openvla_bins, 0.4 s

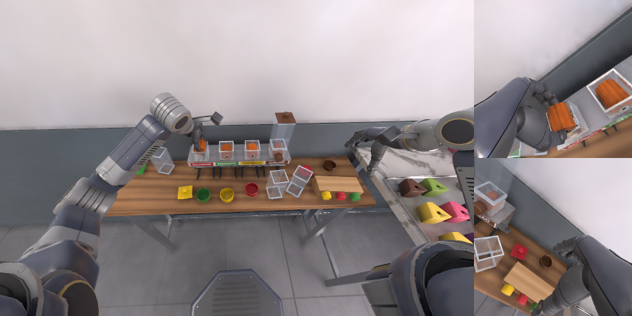R 370 -1 496, 0 66 76, -4 -75 65, 96, tips 15 -12 123, 21 106 124, 4 106 125, -13 107 122, -28 104 102. L -142 -56 608, 0 65 76, 4 76 -65, 41, tips 15 -18 124, 23 -73 125, 6 -73 125, -10 -42 56, -22 -42 51. Base. Camera 1420, 0 -65 -76

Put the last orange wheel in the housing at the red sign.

128 128 128 128 128 128 255 128 128 128 128 128 128 128 128 128 128 128 128 128 128 128 128 129 129 124 129 127 69 128 128 128 128 128 128 128 128 128 128 128 128 128 128 128 128 128 128
